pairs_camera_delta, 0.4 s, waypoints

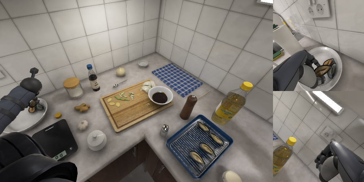R 524 41 424, 24 40 88, 56 -80 21, 0, tips 21 44 80, 17 48 125, 6 44 74, -10 40 66, -22 39 60. L -567 68 699, -11 46 88, 98 -10 18, 18, tips 15 -22 124, 15 -67 126, 6 -44 67, -10 -42 60, -21 -40 54. Base. Head 25 46. Camera 650, 0 -70 -72

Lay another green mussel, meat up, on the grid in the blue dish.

R: position x=+0 y=+1 z=+0 thumb thumb_x=+0 thumb_y=+0 thumb_z=+0 index index_x=+0 index_y=-1 index_z=+0 middle middle_x=+0 middle_y=+0 middle_z=+1 ring ring_x=+0 ring_y=+0 ring_z=+0 little little_x=+0 little_y=+0 little_z=+0 | L: position x=+106 y=-23 z=-4 rotation rx=-1.1 ry=+12.5 rz=+13.7 grip=-15 thumb thumb_x=+1 thumb_y=-8 thumb_z=-2 index index_x=+1 index_y=+8 index_z=-2 middle middle_x=+0 middle_y=-1 middle_z=-2 ring ring_x=+0 ring_y=-1 ring_z=-2 little little_x=+0 little_y=-1 little_z=-1 | base forward=+0 left=+0 turn_left=+0.0 | head pan=-0.1 tilt=+0.0
